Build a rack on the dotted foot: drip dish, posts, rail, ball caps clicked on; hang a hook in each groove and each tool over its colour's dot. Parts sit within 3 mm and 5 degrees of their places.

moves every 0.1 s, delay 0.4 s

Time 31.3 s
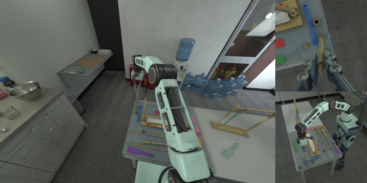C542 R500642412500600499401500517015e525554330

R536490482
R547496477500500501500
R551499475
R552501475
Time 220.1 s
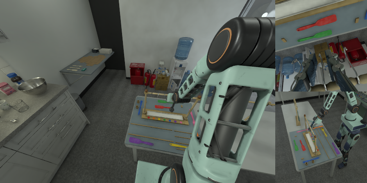C542 R569647382511577563401500517022e550517295

R518495482
R527496489500500500500
R525498494
R517498496
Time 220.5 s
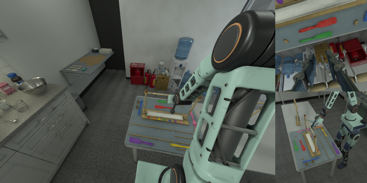C542 R568645376511577563401500517026e550514291

R508499498
hold
hold
R500500500
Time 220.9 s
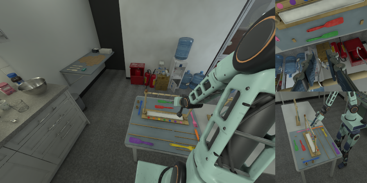C542 R577643370511577563401500517026e556513285

hold
hold
hold
R501505510
R503510520
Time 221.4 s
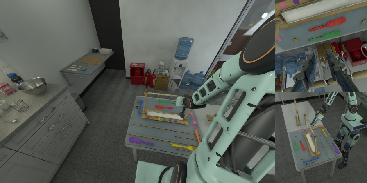C542 R580643370511577563401500517026e557513284

R504510525
R504506521
R502502512
hold
hold
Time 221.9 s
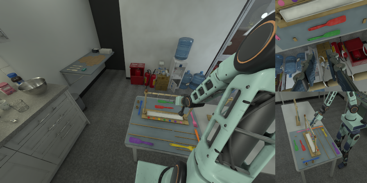C542 R580645374511577563401500517026e559515289

R500500499500500500474
R500500500
hold
hold
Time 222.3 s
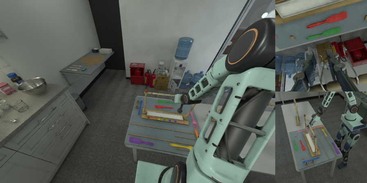C542 R581646380511577563401500517026e560518293

hold
hold
R500500500500500500516
hold
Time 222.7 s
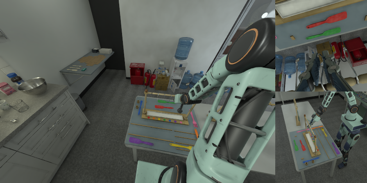C542 R581646380511577563401500517004e560518293

hold
hold
R500500498500500500504
R499498491
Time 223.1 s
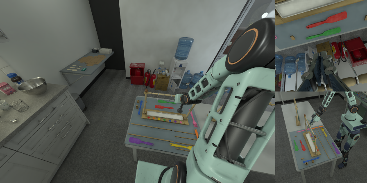C542 R581646380511577563401500517003e560518293

R498495483
R503494477
R511495478
R523497485
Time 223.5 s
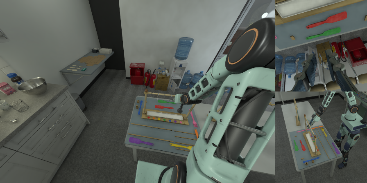C542 R581646380511577563401500517027e560517293

R531500494
R525504507e517507504
R514506518
R506506521
